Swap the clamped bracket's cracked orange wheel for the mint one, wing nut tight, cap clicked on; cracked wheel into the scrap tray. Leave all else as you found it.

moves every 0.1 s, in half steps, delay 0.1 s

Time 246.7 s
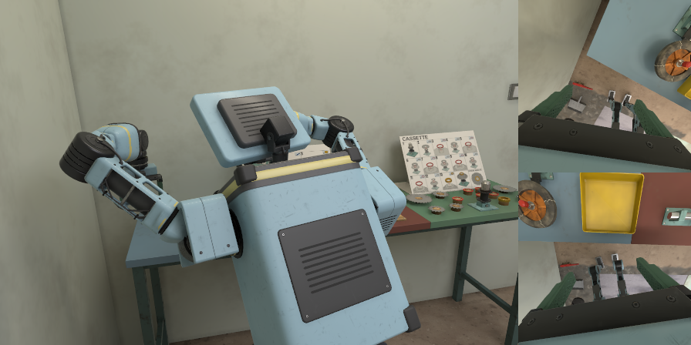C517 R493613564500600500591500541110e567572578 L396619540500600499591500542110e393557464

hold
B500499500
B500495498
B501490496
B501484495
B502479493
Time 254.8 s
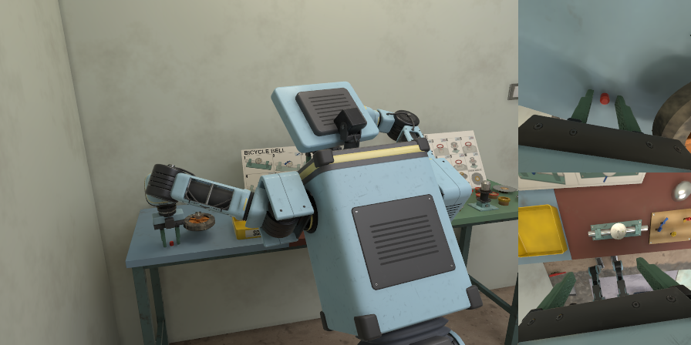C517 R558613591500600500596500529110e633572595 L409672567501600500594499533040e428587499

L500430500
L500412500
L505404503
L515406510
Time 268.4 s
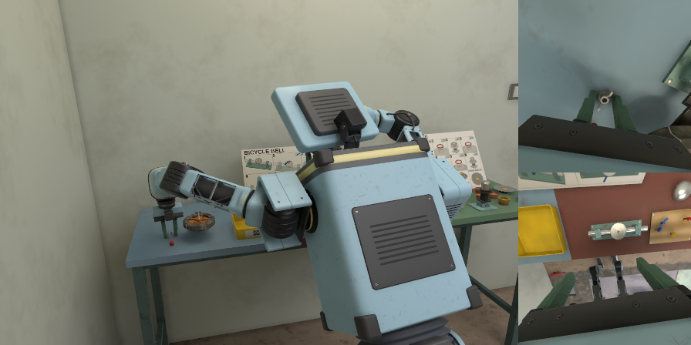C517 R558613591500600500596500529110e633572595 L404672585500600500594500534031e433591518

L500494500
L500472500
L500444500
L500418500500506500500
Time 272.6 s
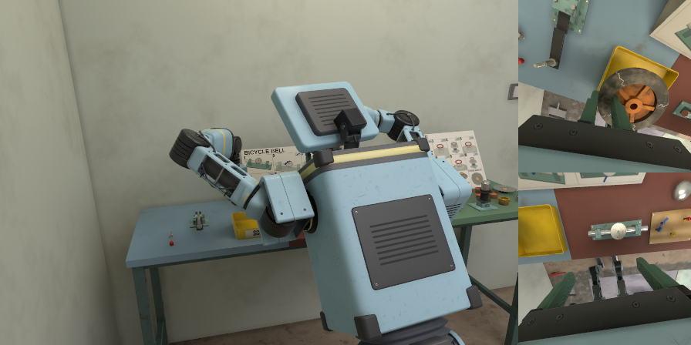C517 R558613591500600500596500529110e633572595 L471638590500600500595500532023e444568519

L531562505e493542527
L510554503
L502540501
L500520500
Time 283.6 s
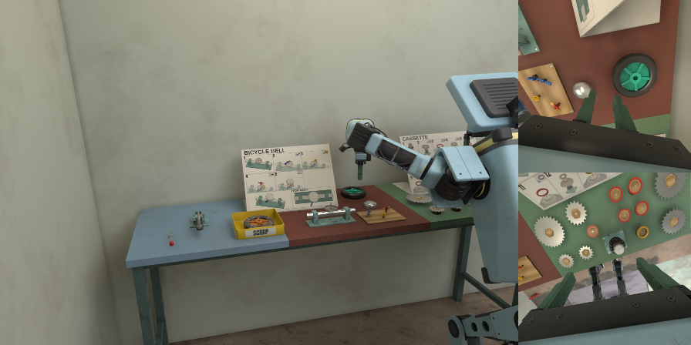C517 R731613626500600500600500503110e804572611 L612644657500600500525500597031e592579582

L490542535500480500500
L494558525502488501500
L496566512
L498558503
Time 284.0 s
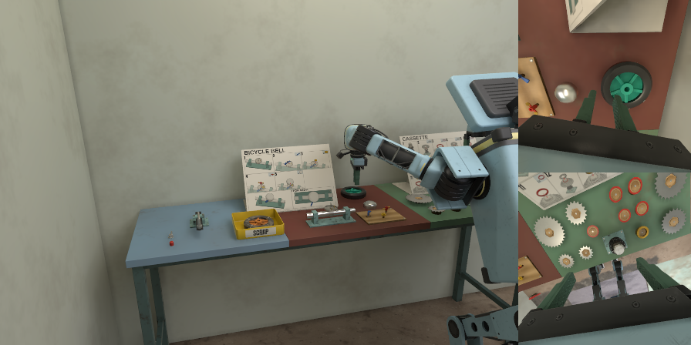C517 R731613626500600500600500503110e804572611 L610654663500600500512500599031e596583589

L500540500
L500520500
hold
L500500500
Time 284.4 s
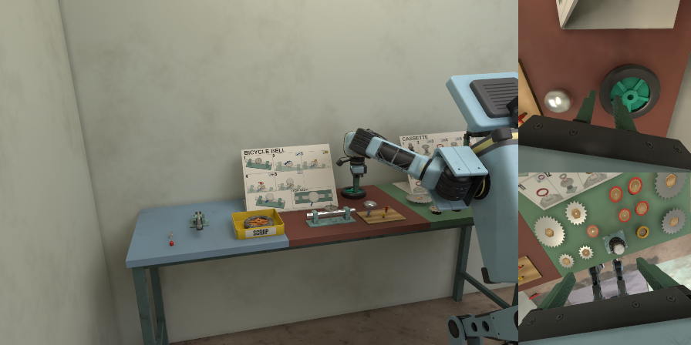C517 R730613626500600500600500503110e804572611 L610661663500600500512500599031e596586590

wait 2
L497514500
L494528501501500498500
L494532501
L497524500
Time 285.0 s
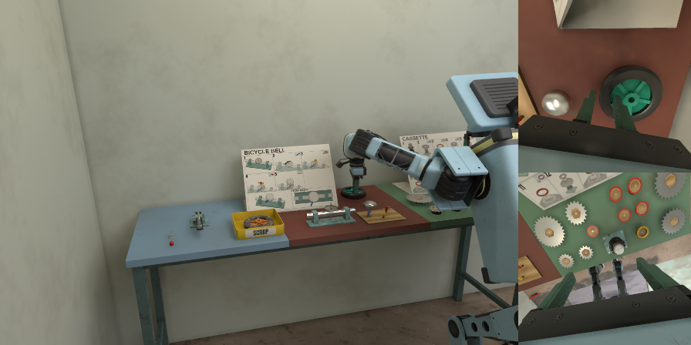C517 R731613626500600500600500503110e804572611 L609664663500600500512500599031e595587591

L500516500
L500506500
hold
L500500500498500499481
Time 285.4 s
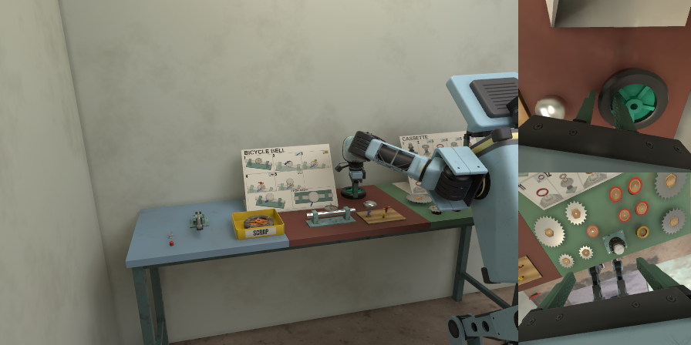C517 R731613626500600500600500503110e804572611 L609668663500600501512499599031e595589591

hold
hold
hold
hold
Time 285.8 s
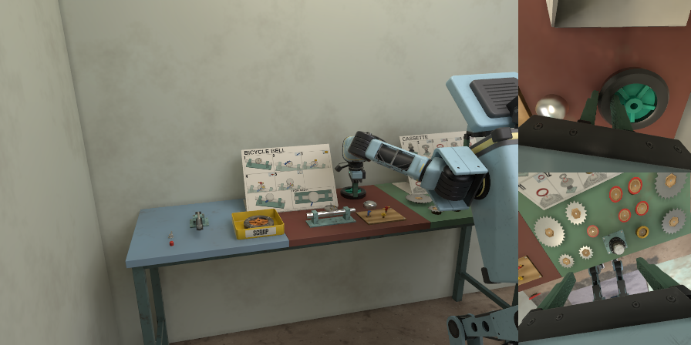C517 R730613626500600500600500503110e804572611 L609668663501600500512500599023e596589591

hold
L500480500500502500500
L500456500500504500500
L500428500502508501500
L501410498502510501500
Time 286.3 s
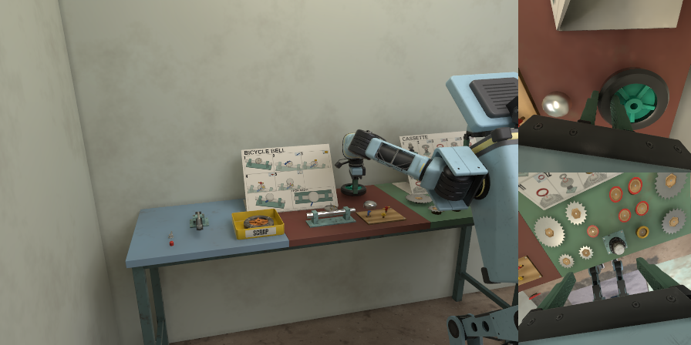C517 R730613626500600500600500503110e804572611 L609662663501600500514500599023e595587591

L505398496500512500500e499470484
L514400490500514500500e500468483
L534410480500518500500
L555424468500520500500
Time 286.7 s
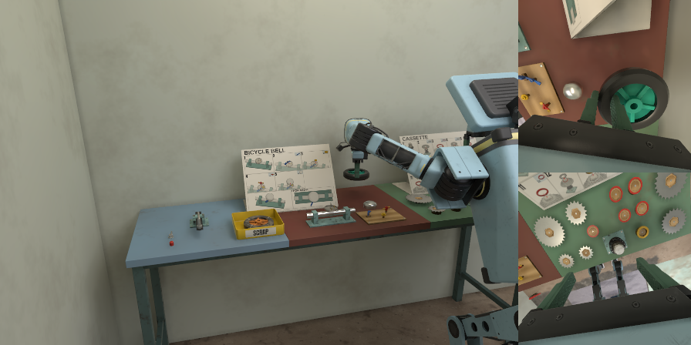C517 R730613626500600500600500503110e804572611 L611641662500600500524500597022e595580587

L572442458500520500500
L581460452500520500500
L585468450500520500500
L583470449500520500500
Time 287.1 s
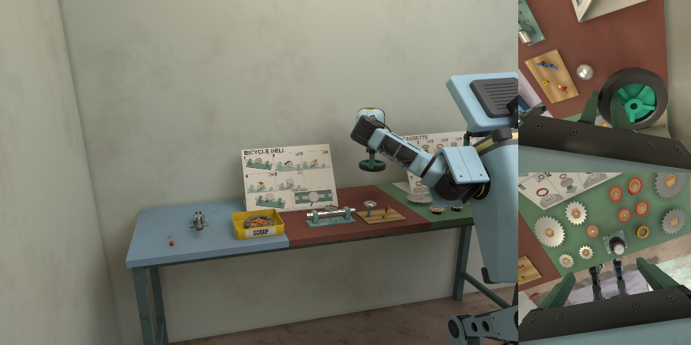C517 R730613626500600500600500503110e804572611 L629629651500600500540500592022e596571582

L578472452498518499500
L569478458498516499500
L554482469498512499500
L538488478500508500500
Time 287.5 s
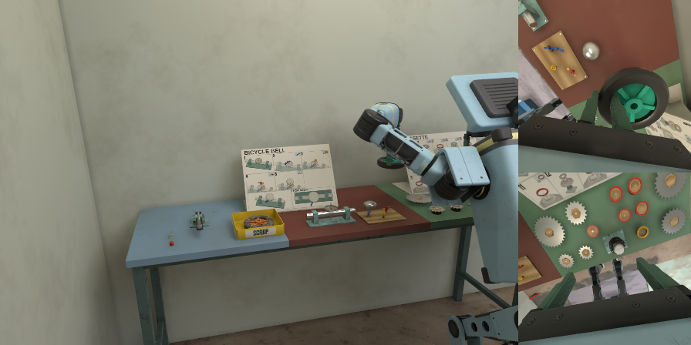C517 R731613626500600500600500503110e804572611 L642625643500600500550500586022e597567580

L520492489
hold
L500500500
hold
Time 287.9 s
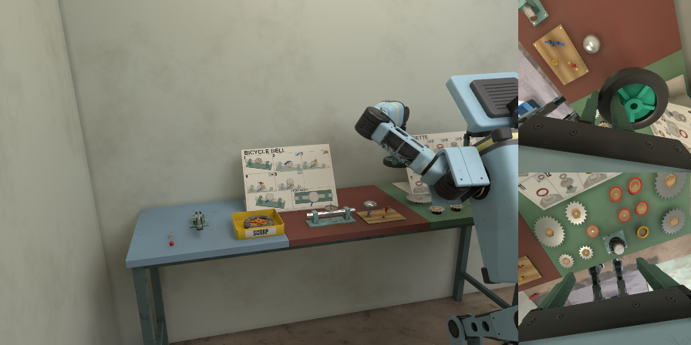C517 R730613626500600500600500503110e804572611 L646623641500600500552500585022e599566580

L500500500501500498500
B500501500
B500503501
B499506502
